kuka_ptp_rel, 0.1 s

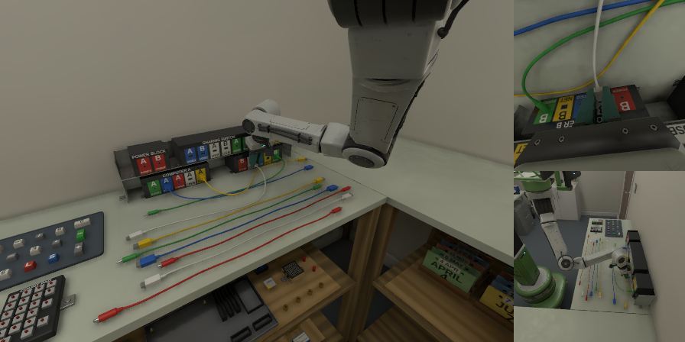R joints 66 44 -87 94 34 -74 26, 894 -164 42, 39 -1 -92, 1 100 0, 15. Torso joints 550. Base. Camera 167 245 419, 78 -44 -45, -51 -86 -3

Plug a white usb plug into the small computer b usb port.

GRIP(0.0)
